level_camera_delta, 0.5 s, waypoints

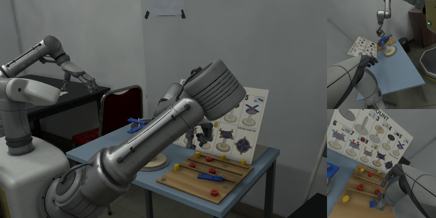R 98 496 1056, -3 100 -2, 81 3 59, 9, tips 17 33 122, 18 69 124, 7 47 79, -11 43 71. L -412 377 1430, 0 100 -1, -93 0 38, 104, tips 6 35 118, 25 -136 118, 7 -137 118, -12 -138 114. Base. Camera 611, -1 31 95, 100 5 0

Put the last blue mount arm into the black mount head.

R547567454506442495504t500498500i500502500r500500499 L501500499500500500500t500500500m500500500r500500500 B500500500
